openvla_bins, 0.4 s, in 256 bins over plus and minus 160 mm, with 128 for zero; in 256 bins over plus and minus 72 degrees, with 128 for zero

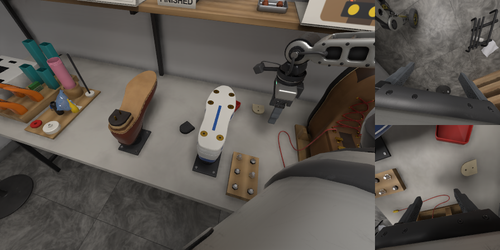R 286 -47 566, 3 66 75, 35 -71 61, 79. L -542 418 156, 0 64 77, -85 40 -33, 110. Base. Head -32 50. Camera 1305, 0 -64 -77

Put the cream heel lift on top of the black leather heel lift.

143 120 192 123 137 113 182 128 128 128 128 128 128 255 128 128 128 128 128
